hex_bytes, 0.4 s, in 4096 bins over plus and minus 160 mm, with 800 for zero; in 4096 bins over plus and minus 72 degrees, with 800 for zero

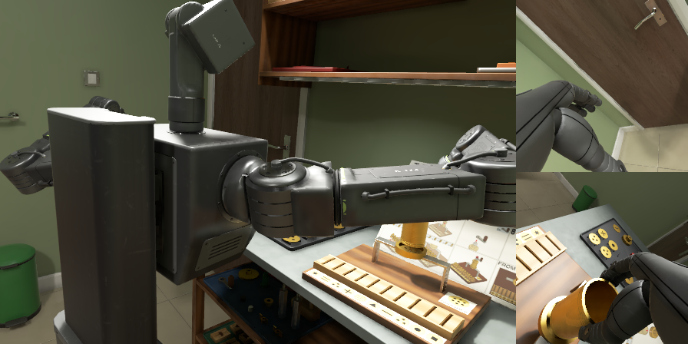R 402 273 784, 0 100 0, -73 0 68, 49, tips 12 9 105, 20 70 105, 6 70 105, -9 36 47, -18 35 43. L -411 225 1214, 10 94 32, -28 34 -90, 81, tips 13 10 103, 18 -89 104, 3 -90 105, -11 -90 102, -24 -88 86. Base. Camera 1304, 1 24 97, 100 -6 0

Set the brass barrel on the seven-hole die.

80D8048707F580A800953814800800800800800800800800800800800800800800800800800800800800000800800800800800800800800800800800800800800800800800800
